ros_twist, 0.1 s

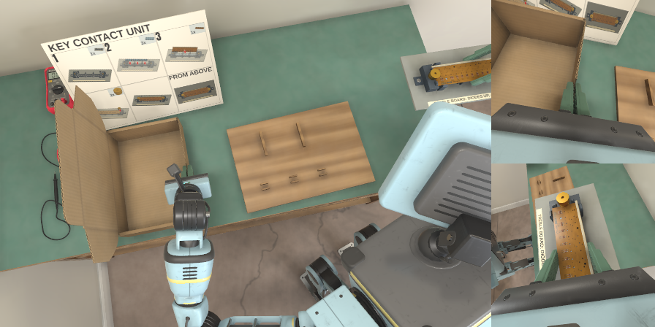R 422 -379 254, 26 60 -76, 93 -38 2, 53. L 623 359 88, 66 -22 -72, -35 -94 -3, 3. Base. Camera 353 347 1049, 20 -14 -97, -53 -85 1

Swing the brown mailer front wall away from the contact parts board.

right_twist: {linear: {x: 0.000, y: 0.000, z: 0.000}, angular: {x: 0.00, y: 0.00, z: 0.00}}
right_gripper: {position: 0.043}
left_twist: {linear: {x: 0.001, y: 0.003, z: -0.001}, angular: {x: 0.01, y: 0.00, z: 0.02}}
left_gripper: {position: 0.000}
cmd_vel: {linear: {x: 0.000, y: 0.000}, angular: {z: 0.00}}
